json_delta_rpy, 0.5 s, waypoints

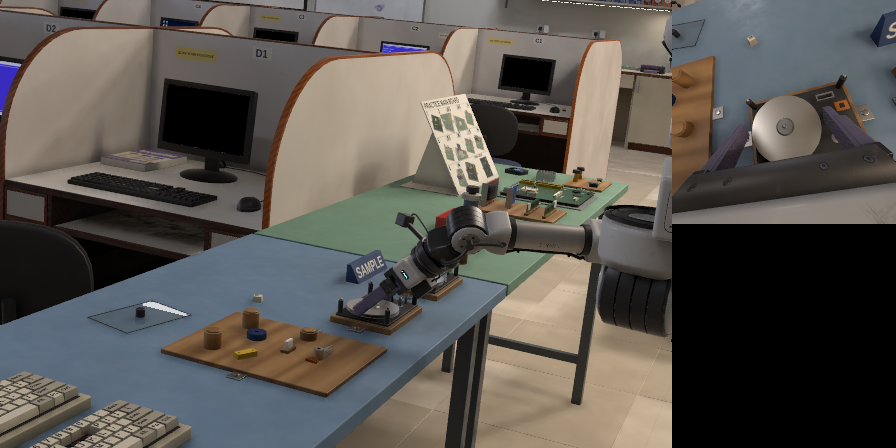R 689 -276 39, 69 -10 -71, -14 -99 0, 104. Camera 241 1366 578, 30 -93 -23, -94 -33 8

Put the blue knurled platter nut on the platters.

{"arm": {"position": {"x": 1.2, "y": 2.6, "z": 20.0}, "rotation": {"roll": 0.0, "pitch": 0.2, "yaw": 0.0}, "grip": 0.55}}
